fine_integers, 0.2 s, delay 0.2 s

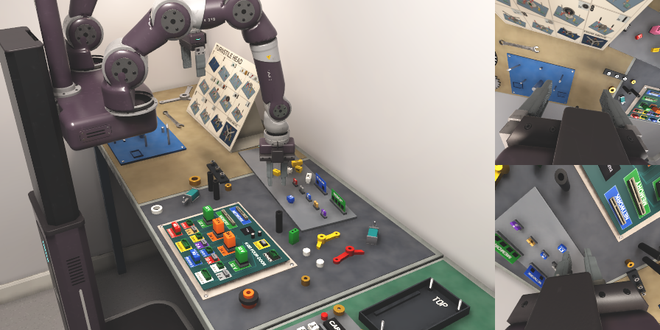R 405 -323 88, -1 0 -100, -86 51 1, 27. L 388 147 289, 0 0 -100, 0 -100 0, 94. Base. Camera -301 -1407 846, 43 76 -48, 86 -51 -3
40468,-32297,8751,15546,-27167,-74,2674,38791,14662,28877,-31398,1,18,9400,0,0,0

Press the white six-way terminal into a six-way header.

52039,-28160,8589,13283,-28531,-72,2674,38751,14670,28870,-31412,0,34,9400,9,5,0
